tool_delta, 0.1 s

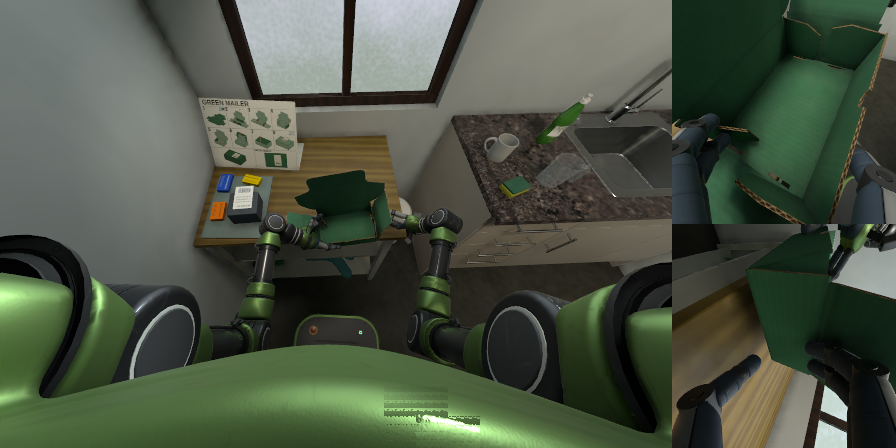R 196 779 434, -83 38 41, -43 -90 -4, 49, tips 0 -34 146, 12 31 146, -12 33 147. L -30 804 387, 65 59 47, 52 10 -85, 123, tips 0 70 146, 12 -76 144, -12 -67 147. Base. Camera 864, 0 88 47, 100 0 0

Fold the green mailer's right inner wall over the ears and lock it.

R513512522519495488502t500499500i500503501m500500500 L498501502498500498489t500499501i500508503m500501500 B500500500
